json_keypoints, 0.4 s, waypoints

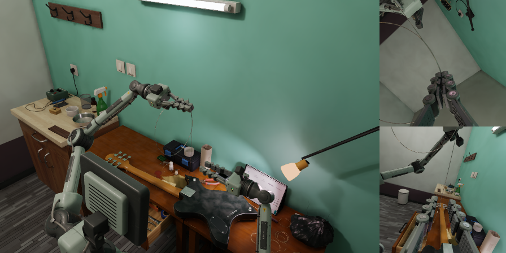R 530 -73 1112, -1 100 0, 100 1 4, 24. L 504 9 1361, 0 -100 0, 91 0 42, 0. Camera -167 -493 1788, 69 51 -52, 60 -80 3
{"right": {"points": [530.7, -192.6, 1112.3, 507.9, -72.7, 1111.2, 551.9, -72.4, 1113.0]}, "left": {"points": [504.2, 128.5, 1361.0, 513.5, 8.6, 1364.9, 495.4, 8.5, 1356.5]}}

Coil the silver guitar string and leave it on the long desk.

{"right": {"points": [527.1, -191.1, 1105.8, 505.6, -71.0, 1106.3, 549.6, -71.2, 1106.1]}, "left": {"points": [504.4, 128.9, 1360.6, 514.0, 9.0, 1364.8, 495.5, 8.9, 1356.1]}}
